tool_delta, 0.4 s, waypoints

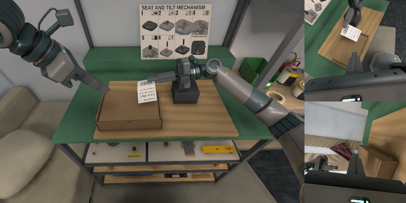R -7 379 485, -98 20 -4, 20 98 1, 0. L -150 294 332, 43 85 30, 57 0 -82, 0. Base. Camera 549, 0 73 69, 100 0 0

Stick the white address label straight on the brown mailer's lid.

R458489569493499500499 L500500500 B500500500
